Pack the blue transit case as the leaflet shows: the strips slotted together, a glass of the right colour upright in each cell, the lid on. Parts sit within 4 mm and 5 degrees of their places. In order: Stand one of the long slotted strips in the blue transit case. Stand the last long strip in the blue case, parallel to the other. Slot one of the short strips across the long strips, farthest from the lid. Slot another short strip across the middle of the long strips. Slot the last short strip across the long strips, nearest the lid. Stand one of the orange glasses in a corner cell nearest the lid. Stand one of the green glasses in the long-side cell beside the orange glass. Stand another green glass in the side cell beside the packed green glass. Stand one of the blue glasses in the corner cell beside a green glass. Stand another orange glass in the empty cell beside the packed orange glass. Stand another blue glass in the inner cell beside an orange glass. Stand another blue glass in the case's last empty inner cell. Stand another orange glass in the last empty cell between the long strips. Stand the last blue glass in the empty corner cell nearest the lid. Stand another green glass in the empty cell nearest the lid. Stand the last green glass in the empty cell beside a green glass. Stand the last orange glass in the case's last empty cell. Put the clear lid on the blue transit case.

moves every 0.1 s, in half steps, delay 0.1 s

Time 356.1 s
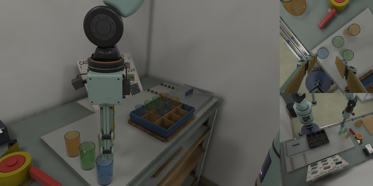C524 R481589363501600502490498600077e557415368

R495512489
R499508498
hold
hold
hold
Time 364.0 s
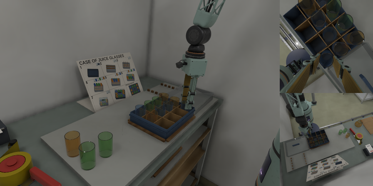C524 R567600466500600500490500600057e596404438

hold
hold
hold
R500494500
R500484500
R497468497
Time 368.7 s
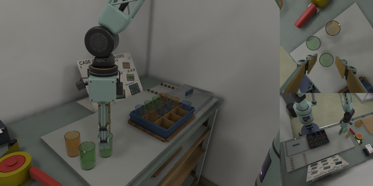C524 R475601390500600500490500600077e547423385

hold
R500498500500500500466
hold
R500500500
hold
hold
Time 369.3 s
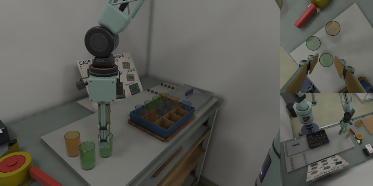C524 R474601390500600500490500600061e547423385

hold
R500498500
R500490500
R500476500
R503452501
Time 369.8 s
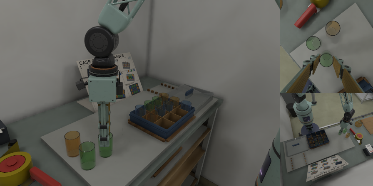C524 R474600390500600500490500600052e547423385

R507430506
R522412517
R538410529
R561426546
R577448559
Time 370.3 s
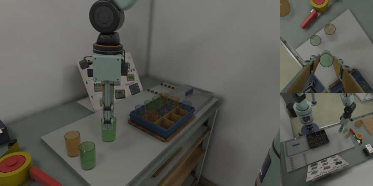C524 R479582393499600500490500600052e561412385

R587474567
R590490570
R590500570
R592502570
R595500571
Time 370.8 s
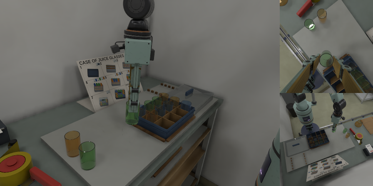C524 R501575410498600499490501600052e578401394

R595500571
R593500571
R593502571
R593502571
R592500570
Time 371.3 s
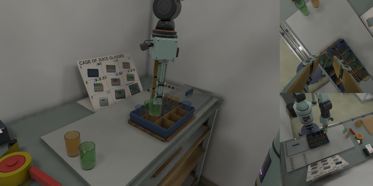C524 R525575428498600498490501600052e592396403

R592500570
R590502570
R584504565
R573504554
R551508539
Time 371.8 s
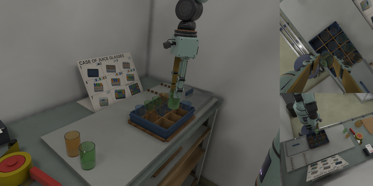C524 R548575446498600498490502600052e605392412

R532512525
R516512513
R506510504
hold
hold
